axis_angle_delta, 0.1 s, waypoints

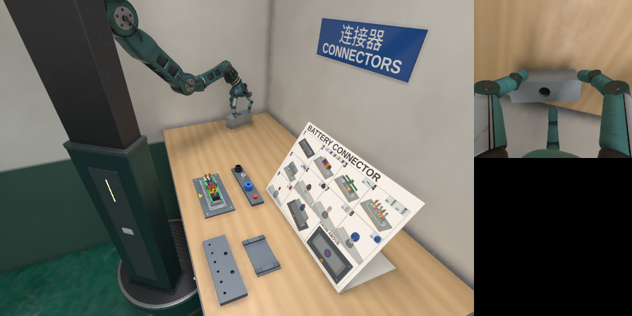R 549 -269 895, 0 0 -100, -37 93 0, 91, tips 0 -54 153, 47 27 153, -47 27 152. Base. Camera -657 -590 1432, 79 22 -56, 26 -97 -2

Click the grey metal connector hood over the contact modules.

position: 1.8 -0.3 -0.5; rotation: 0.05 0.01 1.00 2.3; thumb: 0.0 0.1 0.0; index: 0.0 0.0 0.0; middle: 0.0 -0.1 0.0
base: 0.0 0.0 0.0
